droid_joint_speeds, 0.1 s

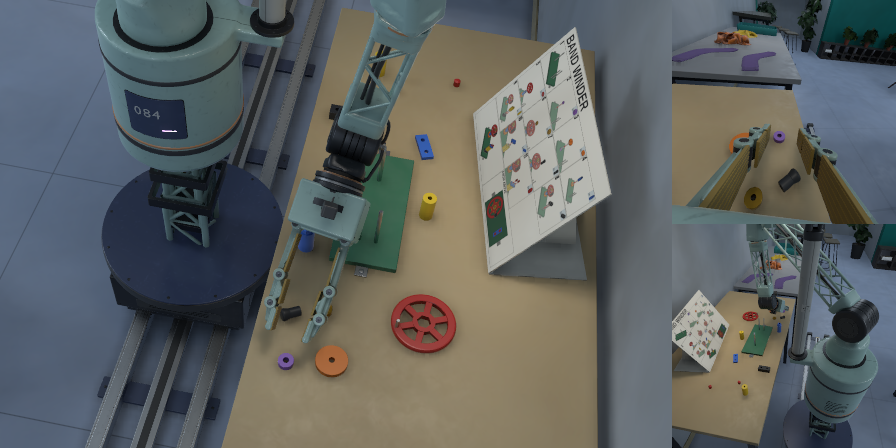R joints -58 54 137 -118 60 12, 571 381 66, 81 -14 -57, -17 -99 0, 53. Torso joints 157. Base. Camera 1278 499 1331, -59 -5 -80, -18 98 7

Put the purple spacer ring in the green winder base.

[0.09, 0.09, -0.11, -0.07, 0.00, -0.03, 0.70, 0.000, 0.000, 0.000, 0.00]
